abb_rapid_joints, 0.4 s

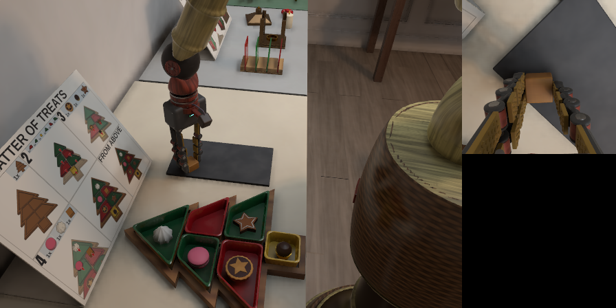R joints -3 40 25 89 0 27 29, 618 33 820, -1 0 -100, -43 -90 1, 34. Torso joints 292. Camera 226 685 1481, 30 -70 -65, -92 -40 1
MoveAbsJ [-3.2,39.9,25.0,88.5,0.1,26.9,28.6], vmax, fine, tool0;
g_MoveTo 33.6;
Set_torso [292.1];

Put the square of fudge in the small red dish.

MoveAbsJ [-4.8,34.2,24.6,92.4,-0.1,29.2,28.9], vmax, fine, tool0;
g_MoveTo 31.0;
